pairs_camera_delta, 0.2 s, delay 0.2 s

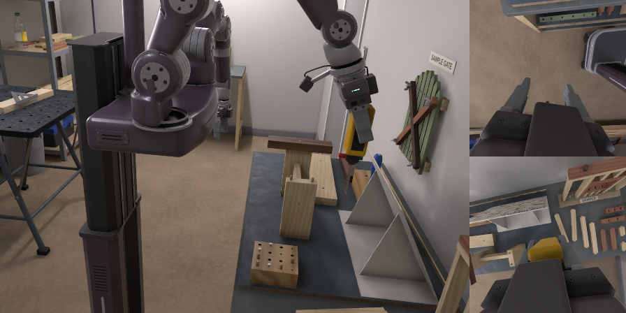R 273 -53 851, 33 88 35, -10 41 -91, 46. L -61 -105 1751, -6 91 40, -35 36 -86, 69. Base. Camera 1572, 6 -91 -41

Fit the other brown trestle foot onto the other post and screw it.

R: position x=+1 y=+0 z=-1 grip=-10 | L: position x=+1 y=+0 z=-1 | base forward=-5 left=+6 turn_left=-1.2
